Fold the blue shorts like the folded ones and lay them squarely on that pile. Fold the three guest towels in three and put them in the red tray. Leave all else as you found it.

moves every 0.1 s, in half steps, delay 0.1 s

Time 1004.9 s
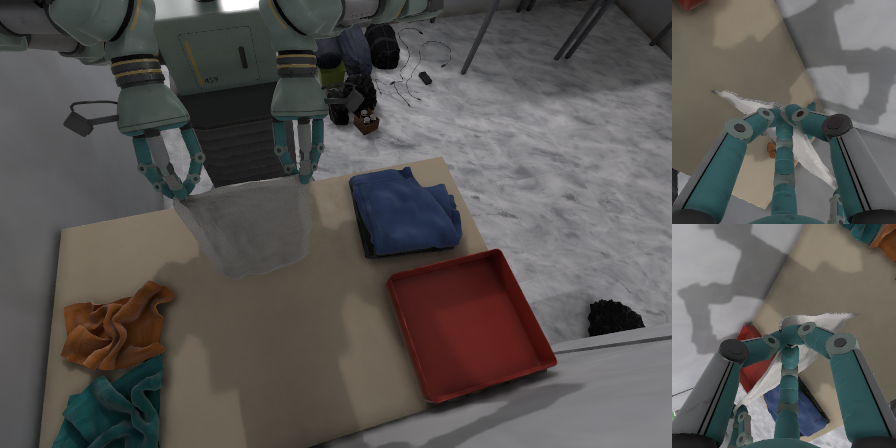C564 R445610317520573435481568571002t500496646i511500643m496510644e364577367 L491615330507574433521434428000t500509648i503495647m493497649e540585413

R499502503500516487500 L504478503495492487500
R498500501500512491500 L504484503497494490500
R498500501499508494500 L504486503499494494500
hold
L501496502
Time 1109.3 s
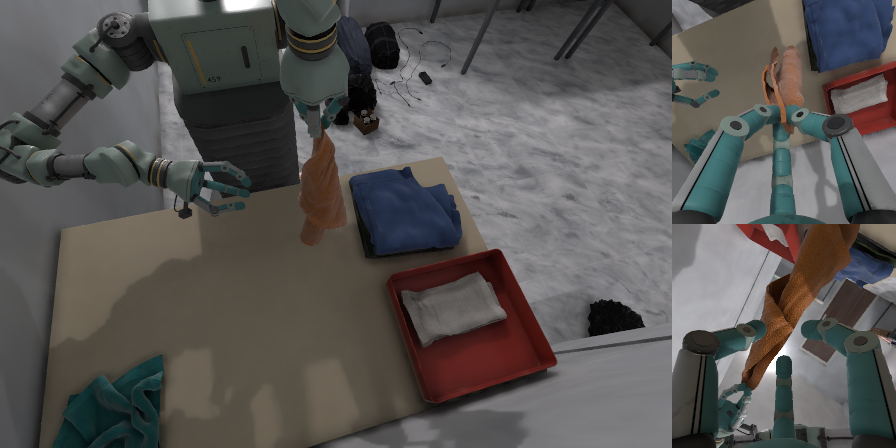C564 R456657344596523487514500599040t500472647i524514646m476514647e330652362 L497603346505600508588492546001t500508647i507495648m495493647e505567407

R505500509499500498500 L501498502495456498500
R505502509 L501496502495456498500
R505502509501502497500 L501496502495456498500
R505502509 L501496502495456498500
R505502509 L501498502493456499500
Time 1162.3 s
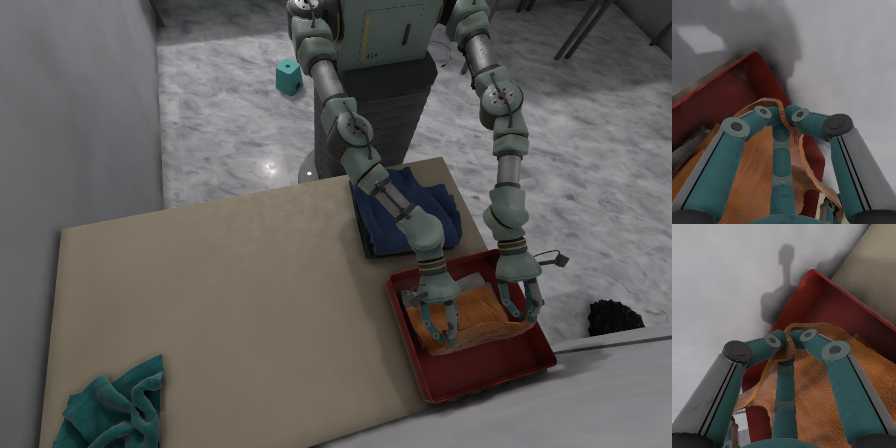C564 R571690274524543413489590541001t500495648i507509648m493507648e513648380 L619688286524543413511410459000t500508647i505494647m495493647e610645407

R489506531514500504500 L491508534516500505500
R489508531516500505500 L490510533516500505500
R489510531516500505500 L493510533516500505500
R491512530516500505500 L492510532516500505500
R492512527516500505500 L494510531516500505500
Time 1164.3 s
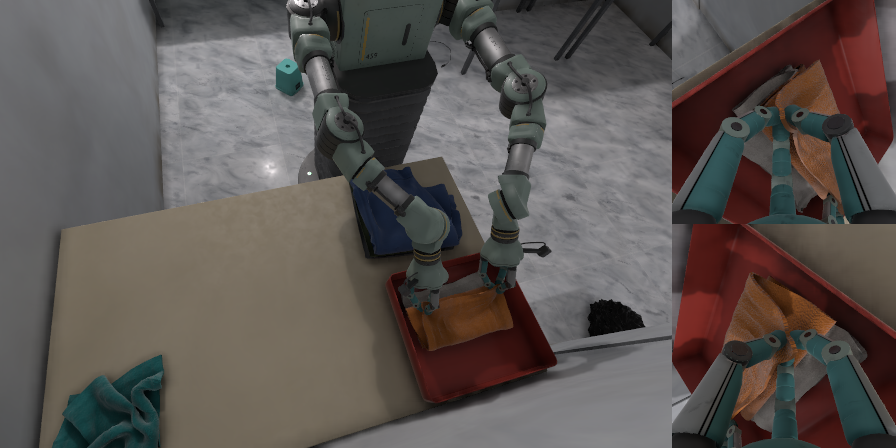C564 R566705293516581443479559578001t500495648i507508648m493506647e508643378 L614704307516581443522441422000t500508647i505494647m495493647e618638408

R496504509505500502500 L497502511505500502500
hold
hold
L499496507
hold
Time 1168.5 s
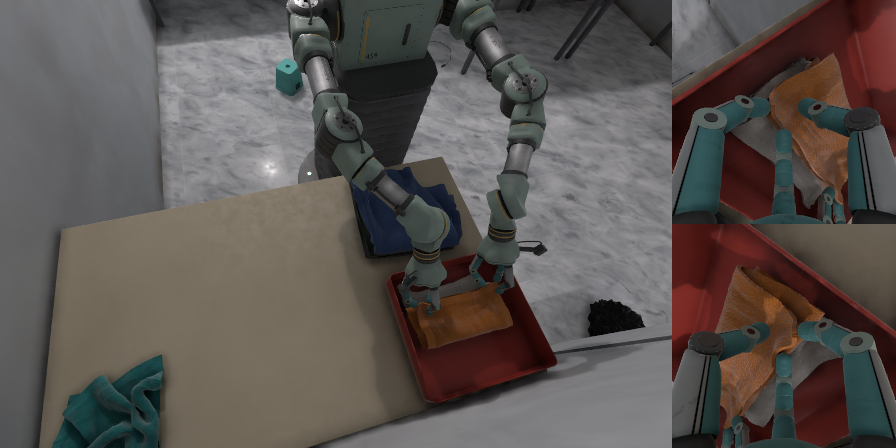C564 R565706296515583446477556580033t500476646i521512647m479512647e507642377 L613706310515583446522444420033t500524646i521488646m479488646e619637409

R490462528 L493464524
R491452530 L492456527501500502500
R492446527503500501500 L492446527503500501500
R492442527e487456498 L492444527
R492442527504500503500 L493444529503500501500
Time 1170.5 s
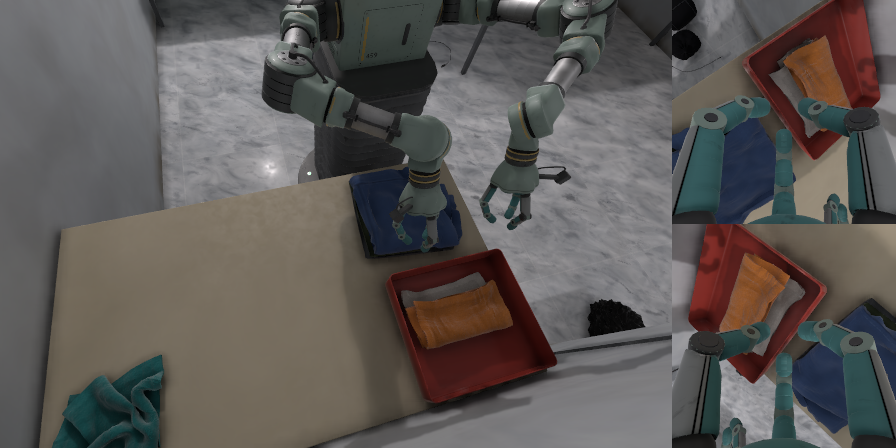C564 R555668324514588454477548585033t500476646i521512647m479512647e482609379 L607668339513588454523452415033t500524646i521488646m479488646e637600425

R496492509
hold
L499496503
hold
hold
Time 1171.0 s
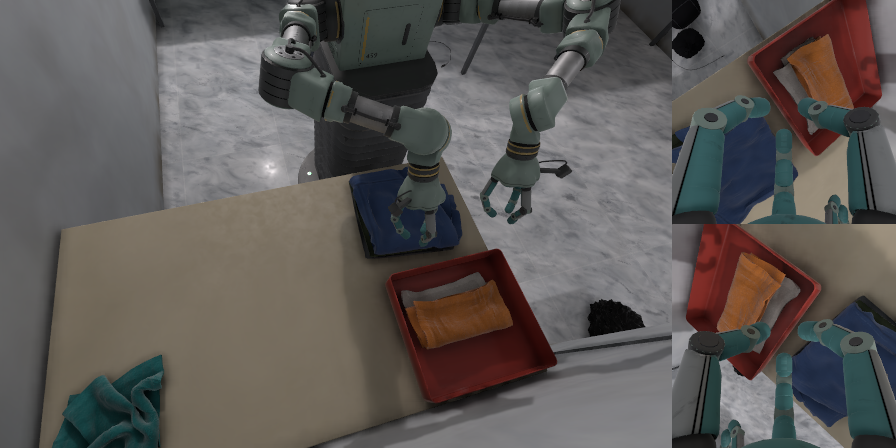C564 R554666326513588455477547585033t500476646i521512647m479512647e481607379 L607666341512588455523453415033t500524646i521488646m479488646e638599426

hold
hold
R503498501 L500498500
hold
hold
R498498501
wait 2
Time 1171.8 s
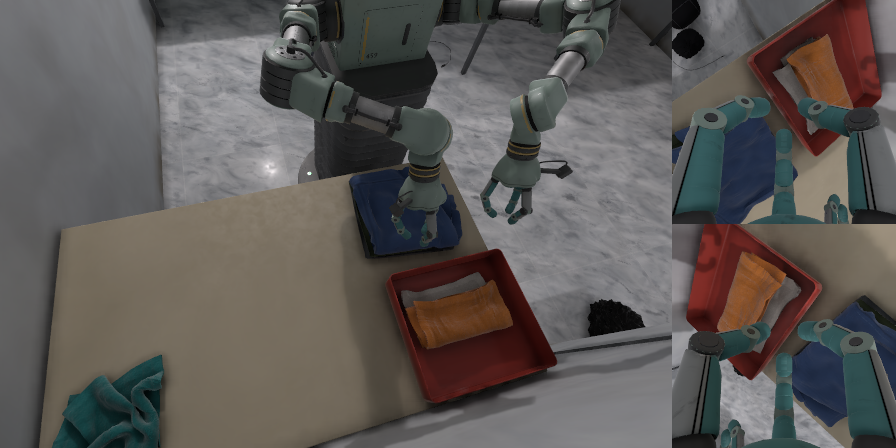C564 R554666326513588455477547585033t500476646i521512647m479512647e481607379 L607666341512588455523453415033t500524646i521488646m479488646e638599426

B500498500
L499498503 B500492500
B500483500
B500473500
B500464500
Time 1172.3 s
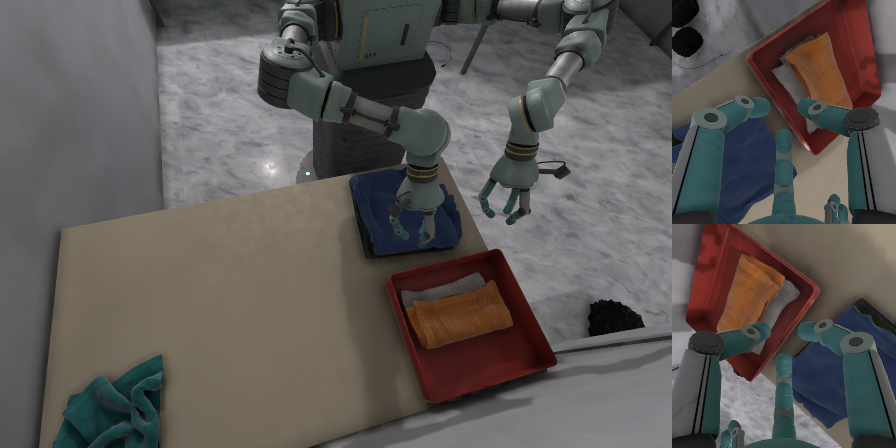C564 R552666325512588454477547585033t500476646i521512647m479512647e478607378 L605666340512588455524453415033t500524646i521488646m479488646e634599425

B500456500
B500450500
B500444500
B499439500
B499435500
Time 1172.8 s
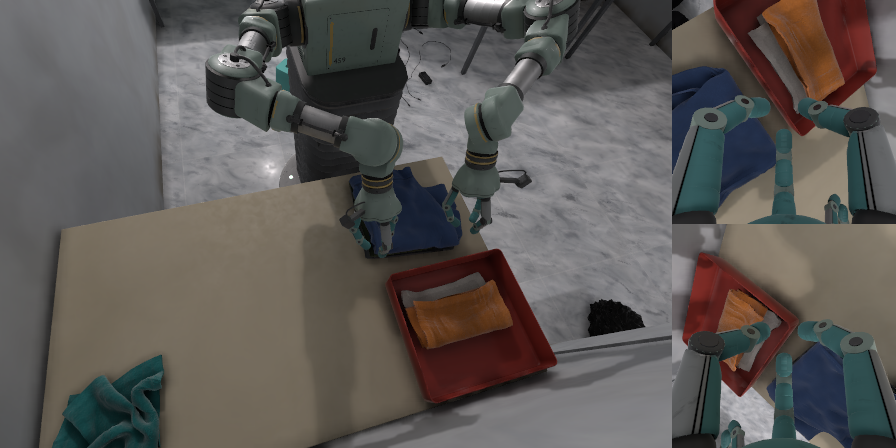C564 R528666318513588455477547585033t500476646i521512647m479512647e455607372 L581666333512588455523453415033t500524646i521488646m479488646e611599418

B500432499
B500431499
B500431500
B499432500
B499435500
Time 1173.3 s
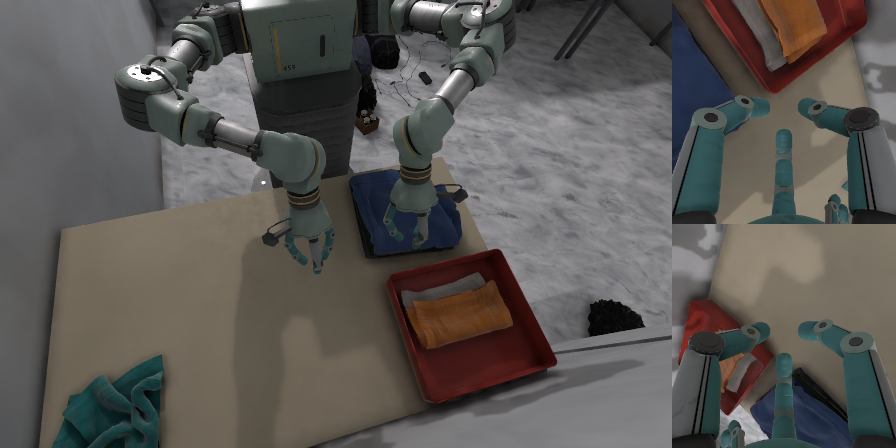C564 R492666309513588455477547585033t500476646i521512647m479512647e420607362 L546666324512588455523453415033t500524646i521488646m479488646e576599409

B500439500
B500444500
B500449500
B500456500
B500465500
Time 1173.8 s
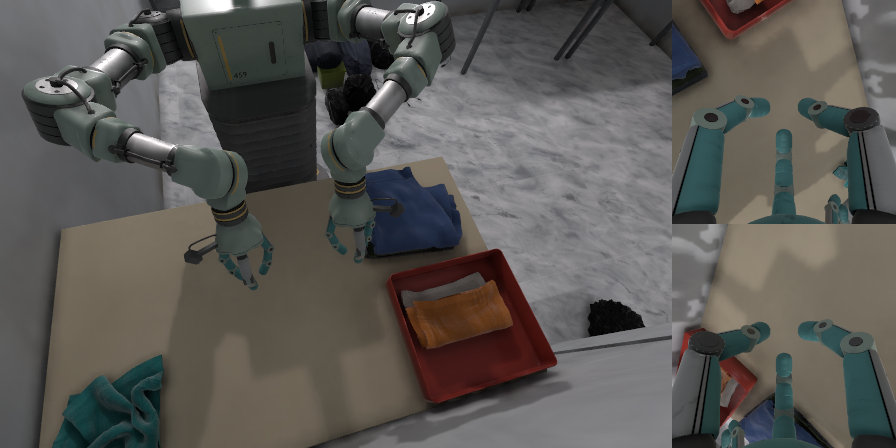C564 R461666300513588455477547585033t500476646i521512647m479512647e389607354 L515666315512588455523453415033t500524646i521488646m479488646e546599400

B500473500
B500482500
B500491500
hold
hold
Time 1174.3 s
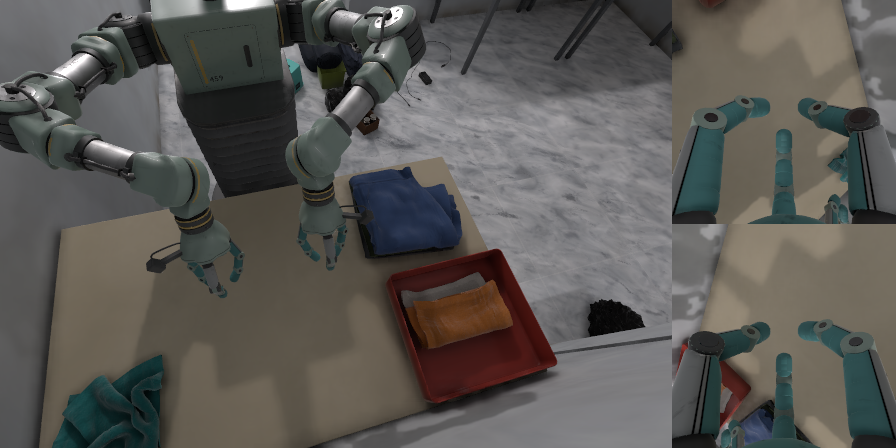C564 R449666297513588455477547585033t500476646i521512647m479512647e377607351 L502666312512588455523453415033t500524646i521488646m479488646e534599397

hold
hold
hold
R494498501498498501500t500494500i505503500m495503500
R493498499499494503500t500486500i512507500m488507500
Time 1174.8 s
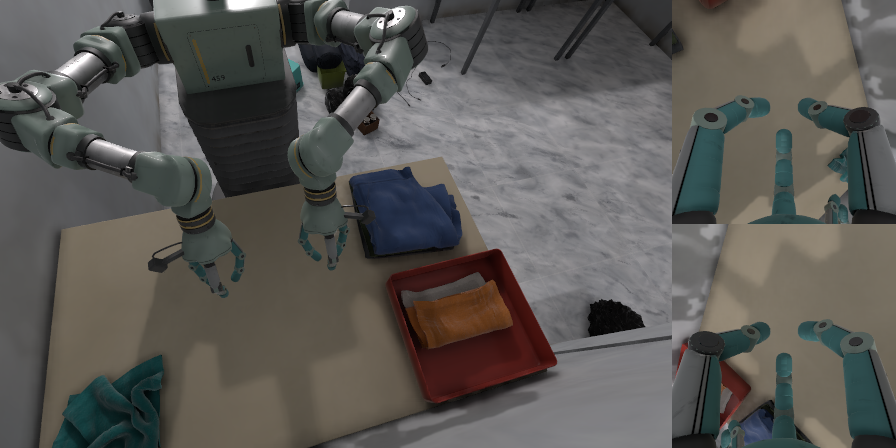C564 R450666297513588455477547585033t500476646i521512647m479512647e377607351 L503666312512588455523453415033t500524646i521488646m479488646e533599397

R486500496499486507500
R479502491498480513500
R470506487497472515500
R462508484497466520500
R458510482496462523500
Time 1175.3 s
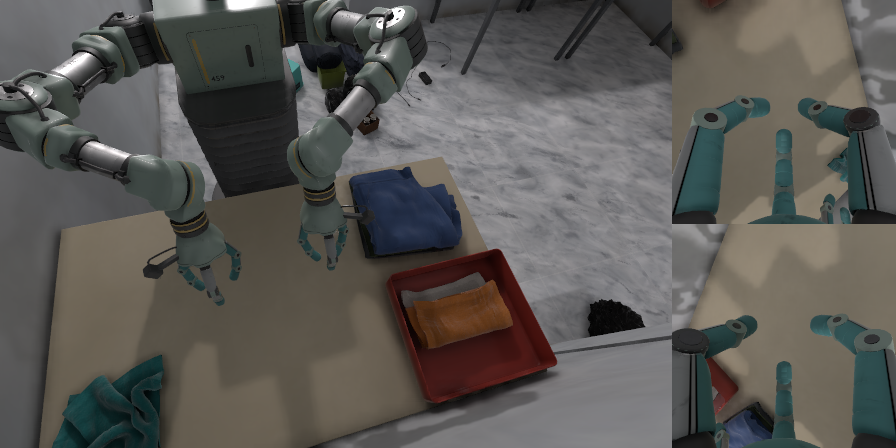C564 R446667295512588455464546581060t500462646i533519647m467519647e375607351 L503666312512588455523453415033t500524646i521488646m479488646e533599397

R457510480495462523500
R458510482495460523500
R457512480496460523500
R460512481496460523500
R459512479495460523500
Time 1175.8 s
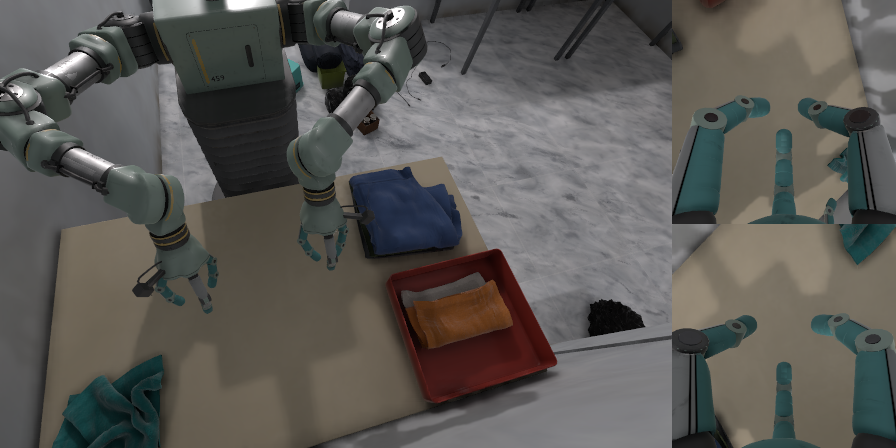C564 R437670290510589456434539564060t500462646i533519647m467519647e370608351 L503666312512588455523453415033t500524646i521488646m479488646e533599397

R459512479495460523500
R459514479495460523500
R462514480496460523500
R462514480496460523500
R462514480496460523500
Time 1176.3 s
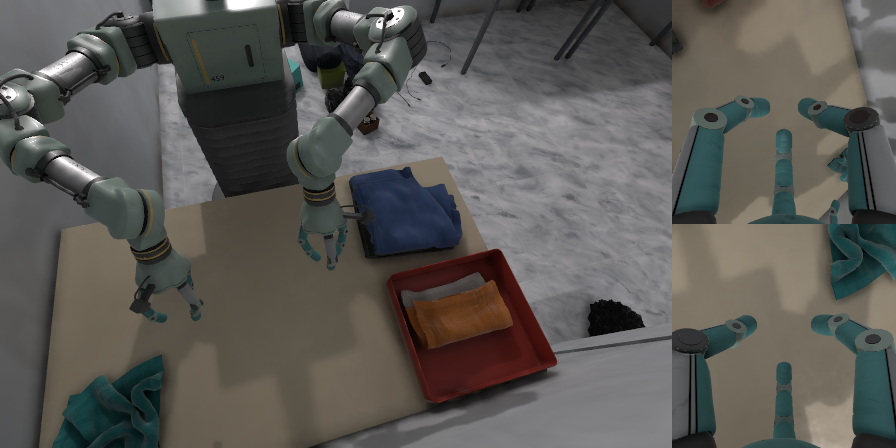C564 R428674285508589455412527539060t500462646i533519647m467519647e366609351 L503666312512588455523453415033t500524646i521488646m479488646e533599397

R462516480495460523500
R463516479496460523500
R463516479496460523500
R463516479499460523500
R463518479497460524500
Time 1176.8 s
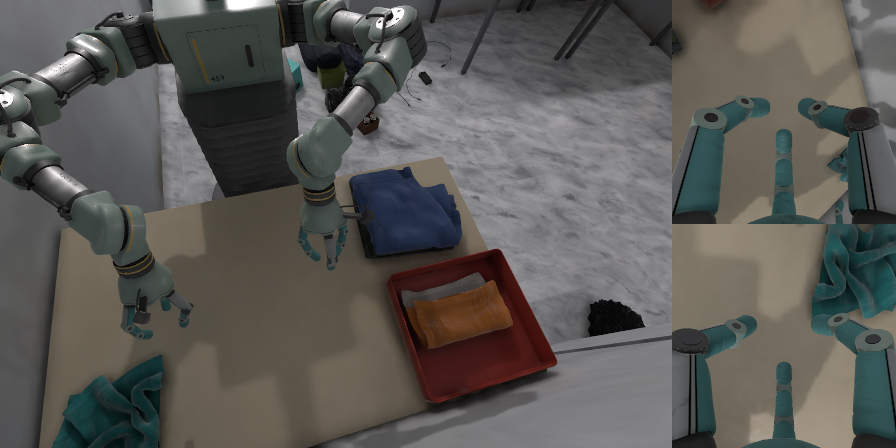C564 R419678280506589455401511509060t500462646i533519647m467519647e363611352 L503666312512588455523453415033t500524646i521488646m479488646e533599397

R465520478498460522500
R465520478498460522500
R467518477498460522500
R467518477496460523500
R467520477496458523500
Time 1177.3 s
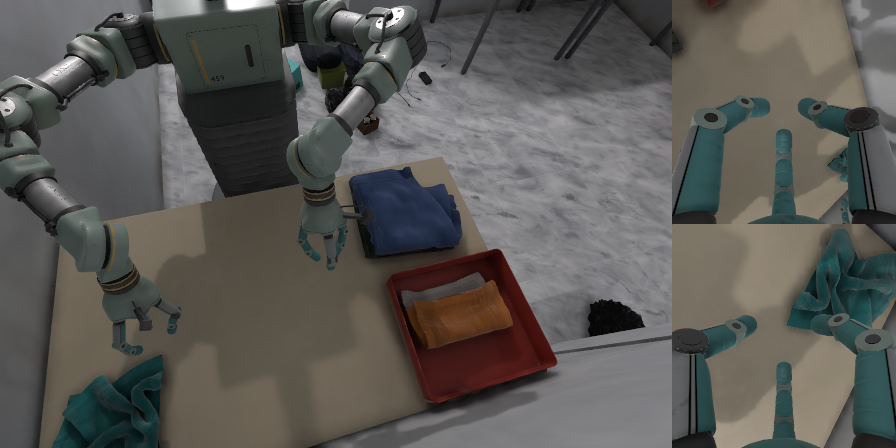C564 R411683274504590456403494478060t500462646i533519647m467519647e361614351 L503666312512588455523453415033t500524646i521488646m479488646e533599397

R467522477497458524500
R467522477499460523500
R470522478498460522500
R470522478498460522500
R469522476496460523500
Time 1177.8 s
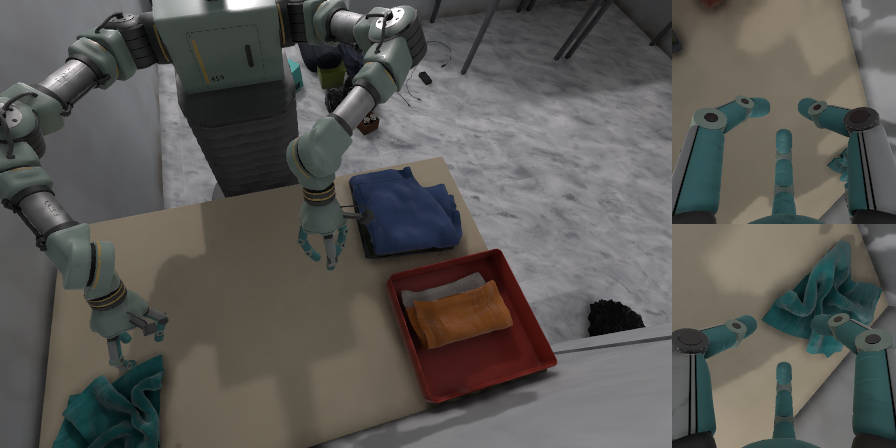C564 R404688269503590456415479452060t500462646i533519647m467519647e361618350 L503666312512588455523453415033t500524646i521488646m479488646e533599397

R469522476496460523500
R471522480498462522500
R476518481499466519500
R481516485498472517500
R488510491498480513500
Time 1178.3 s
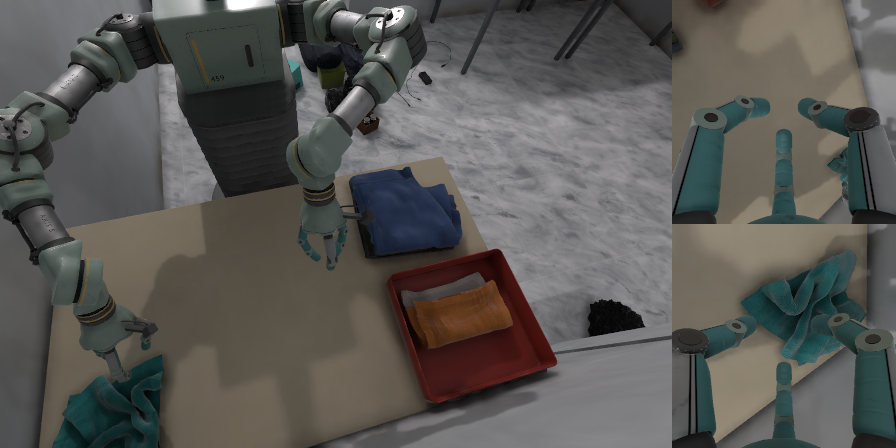C564 R397694263501589455441465428060t500462646i533519647m467519647e362623349 L503666312512588455523453415033t500524646i521488646m479488646e533599397

R491506496498486508500
hold
hold
hold
R502496504500500500500
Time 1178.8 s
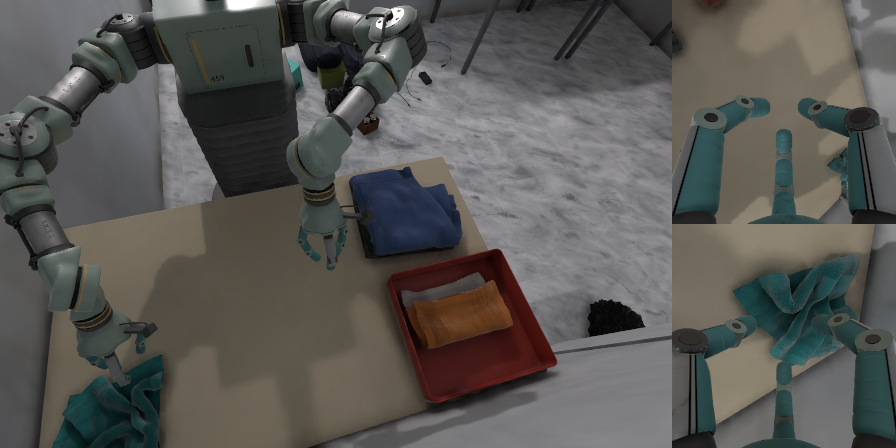C564 R395696261501589454451461422060t500462646i533519647m467519647e362625349 L503666312512588455523453415033t500524646i521488646m479488646e533599397

hold
R501500502
R503508501501498502500
R504520495501496502500
R507532492502494504500
R506542490502492504500
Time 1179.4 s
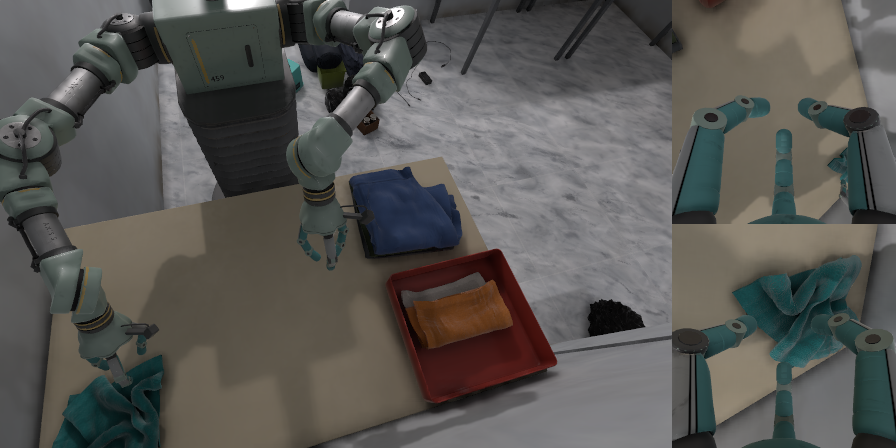C564 R395698260501589455452461422060t500462646i533519647m467519647e364626348 L503666312512588455523453415033t500524646i521488646m479488646e533599397

R507546492501490506500
R504548495500492504500
R504548498500494504500
R500542500501496502500
R499532503
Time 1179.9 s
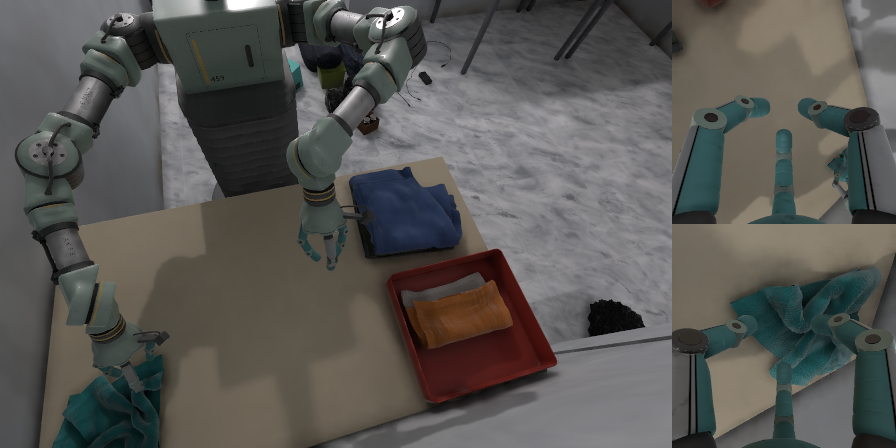C564 R396709257500590456458460418060t500462646i533519647m467519647e370635347 L503666312512588455523453415033t500524646i521488646m479488646e533599397

R499520503
hold
hold
hold
hold
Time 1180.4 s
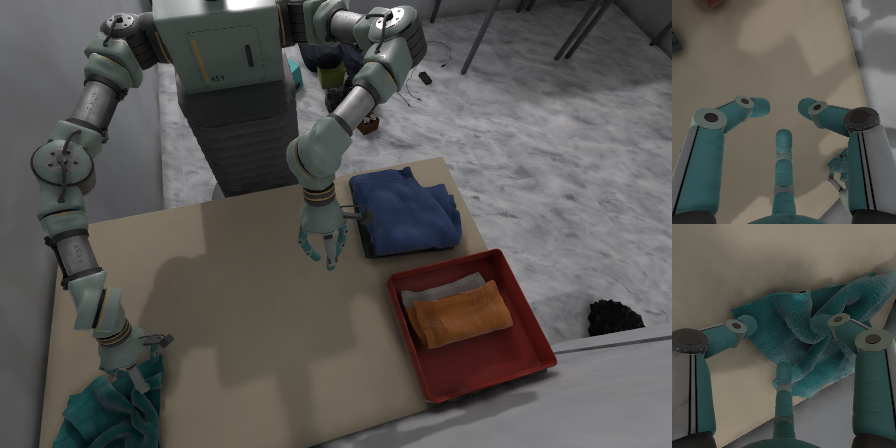C564 R396714257501590457459461418060t500462646i533519647m467519647e372640347 L503666312512588455523453415033t500524646i521488646m479488646e533599397

hold
R499494507
R500494509
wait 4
R500500504
R500502504
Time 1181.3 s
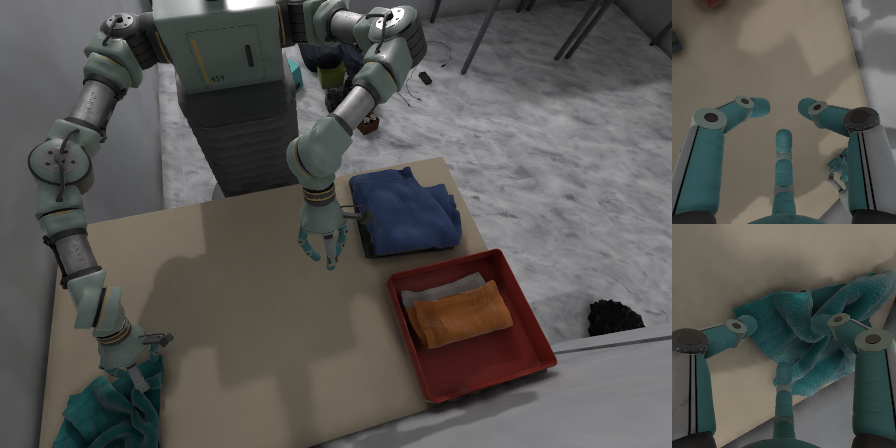C564 R396713257501590457459461418060t500462646i533519647m467519647e371639347 L503666312512588455523453415033t500524646i521488646m479488646e533599397

R501504506
R501504506
R500504504
R500504504498500501500
R500504504
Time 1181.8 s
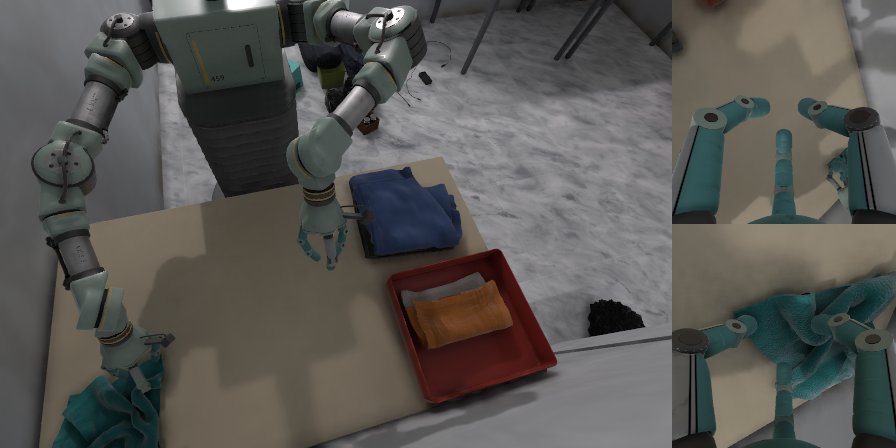C564 R396715257501590457459461418060t500462646i533519647m467519647e372640347 L503666312512588455523453415033t500524646i521488646m479488646e533599397

R501504506
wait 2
Rt500499501
hold
Rt500498501
R500496504
Rt500497501
hold
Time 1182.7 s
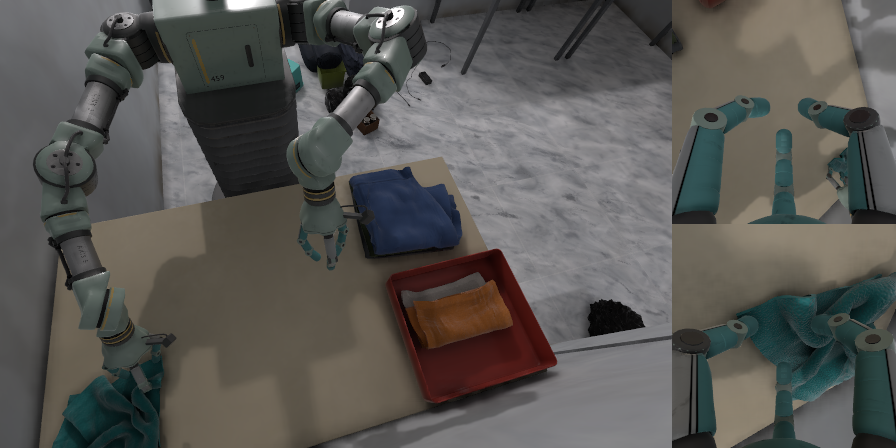C564 R396716257500590456459460418060t500463647i533519647m467519647e372641347 L503666312512588455523453415033t500524646i521488646m479488646e533599397

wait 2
Rt500497501
hold
R499500507t500497500
R500500509500500500500
R501502515502500499500
R502502520503500501500
R503502523504500500500t500496501
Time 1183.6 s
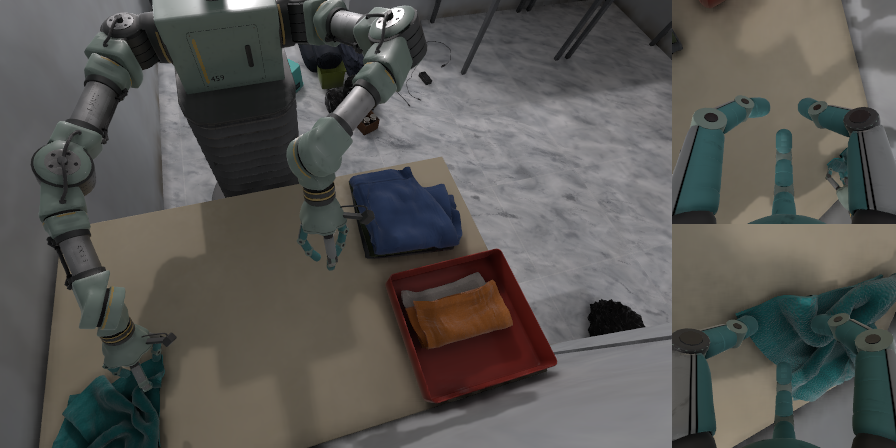C564 R396716258501590457459461418060t500463646i533519647m467519647e372641347 L503666312512588455523453415033t500524646i521488646m479488646e533599397

R504504525505500502500t500495501
R505506527507500501500
R505508529507498501500t500494501
R505508529507498501500
R505510529505498502500
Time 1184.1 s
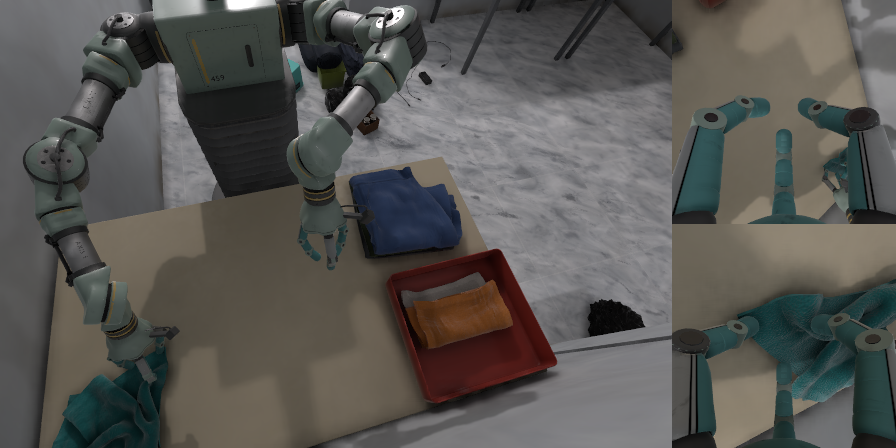C564 R397717263501592461459465416059t500464646i533519647m467519647e369639347 L503666312512588455523453415033t500524646i521488646m479488646e533599397

R505510529505500502500t500492502
R505510529507498501500t500491502
R505510529508498502500
R505510529510498501500t500489503
R505512529511498503500t500488503
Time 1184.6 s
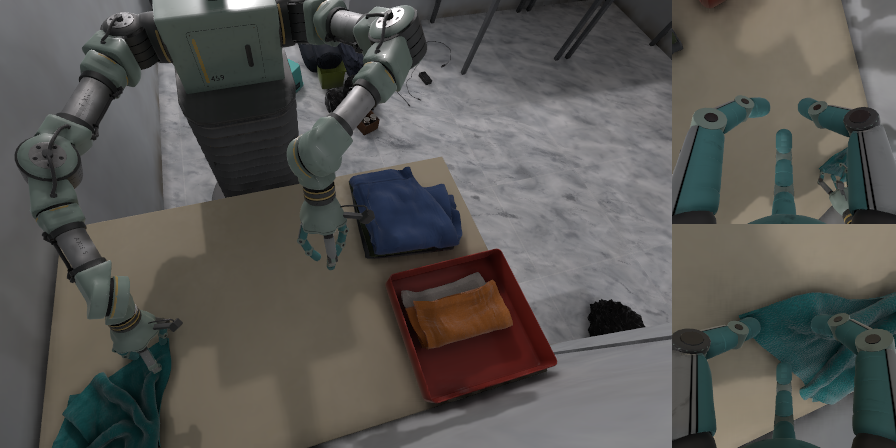C564 R398717268501594466460469414058t500466645i533519647m467519647e367637347 L503666312512588455523453415033t500524646i521488646m479488646e533599397

R505512529513496502500t500488503
R506512528513496502500t500487503
R506510528513496502500
R506510528511498503500t500487502
R505512527511496503500
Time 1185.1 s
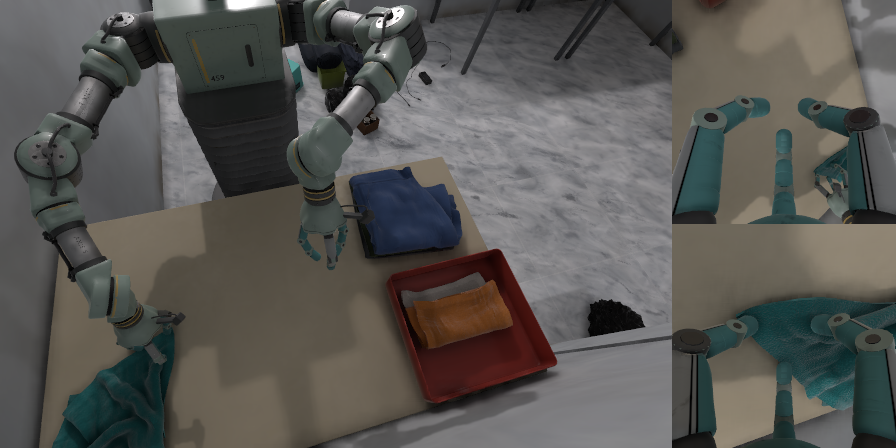C564 R400717273501597475462477411060t500463647i533519647m467519647e368636347 L503666312512588455523453415033t500524646i521488646m479488646e533599397

R506510524511496503500
R505510522512496500500
R504508520510496501500t500490501
R503506519510496501500
R504506516508496502500
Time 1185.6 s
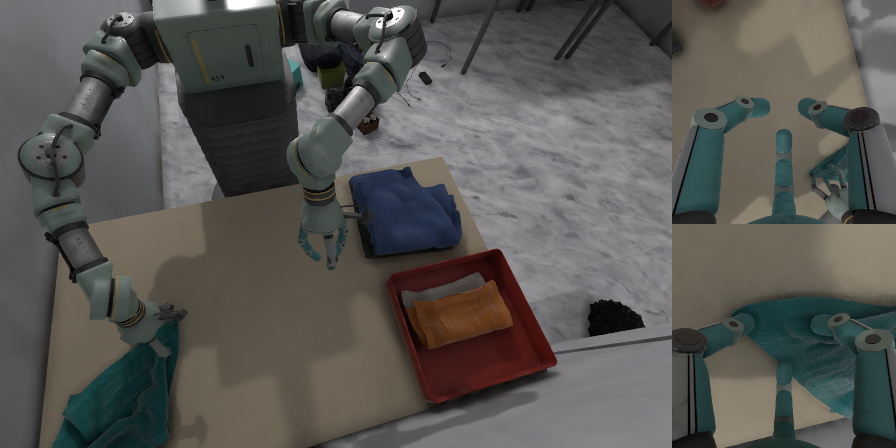C564 R401718277501599483464485408063t500459647i533519647m467519647e369636347 L503666312512588455523453415033t500524646i521488646m479488646e533599397

R502504512506496503500t500503500i495497499m505497499
R501504511t500510498i490495497m510494497
R502502508503498501500t500515497i485491495m516491495
hold
Rt500506499i494497499m506496499
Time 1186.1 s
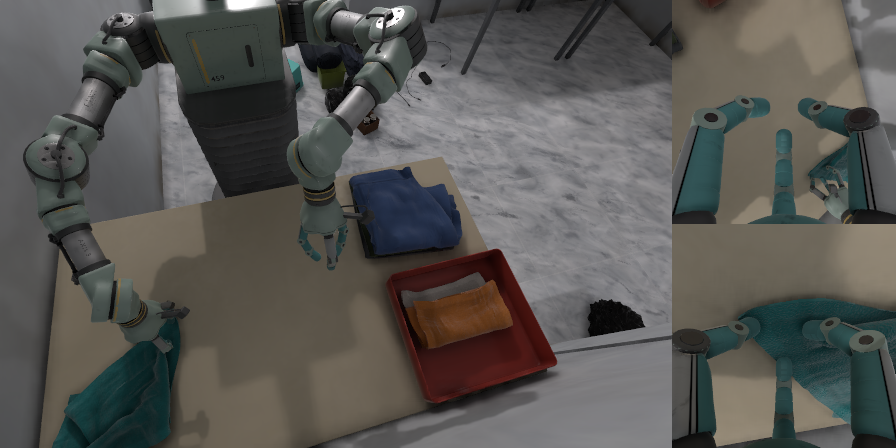C564 R401719279500599488466489407040t500468645i522513643m478513644e371637347 L503666312512588455523453415033t500524646i521488646m479488646e533599397

Rt500491503i512507504m487507504
R500496504t500488503
Rt500487503
Rt500491502
Rt500493501
